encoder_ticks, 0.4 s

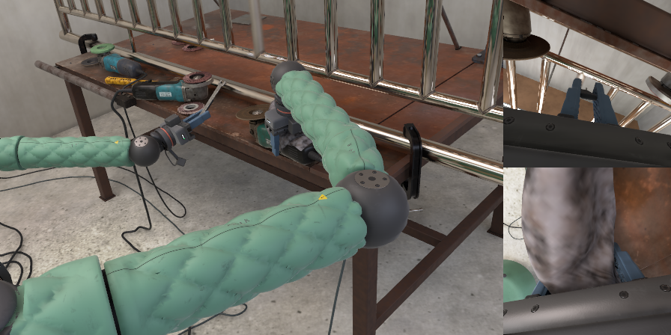R joints 87 21 -85 81 86 -78 -12, 901 67 37, 12 22 -97, 95 -30 5, 64. L joints 47 64 -62 112 -42 -41 -63, 866 374 58, 98 -11 17, 13 98 -13, 18. Torso joints 438. Camera 81 -756 678, 55 66 -51, 72 -68 -11
3035,2281,1081,2974,3028,1155,1907,64,2583,2780,1341,3326,1566,1586,1331,18,438

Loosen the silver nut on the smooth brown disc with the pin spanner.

3036,2282,1081,2975,3026,1155,1912,54,2767,2807,1213,3370,1977,1636,1058,0,439
